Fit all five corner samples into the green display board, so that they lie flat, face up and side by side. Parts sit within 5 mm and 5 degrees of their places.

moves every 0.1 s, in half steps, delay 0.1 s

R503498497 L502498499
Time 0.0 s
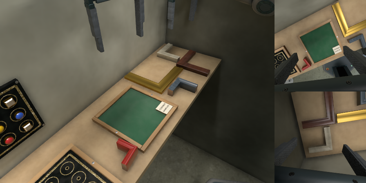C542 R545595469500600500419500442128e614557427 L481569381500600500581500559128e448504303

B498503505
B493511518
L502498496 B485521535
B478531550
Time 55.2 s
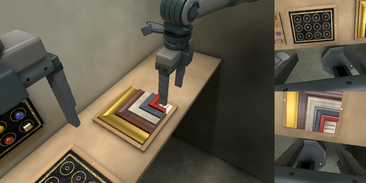C542 R519608362500600500560500580090e588541411 L454569291500600500555500584128e451504206

R502500499
hold
hold
hold
hold
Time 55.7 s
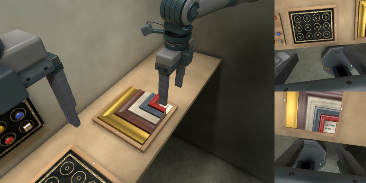C542 R519608362500600500560500580090e588541411 L454569291500600500555500584128e451504206

hold
hold
hold
hold
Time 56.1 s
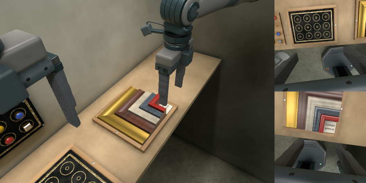C542 R519608362500600500560500580090e588541411 L454569291500600500555500584128e451504206

hold
hold
hold
hold
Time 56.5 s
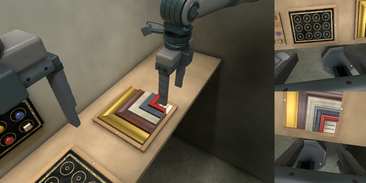C542 R519608362500600500560500580090e588541411 L454569291500600500555500584128e451504206

done
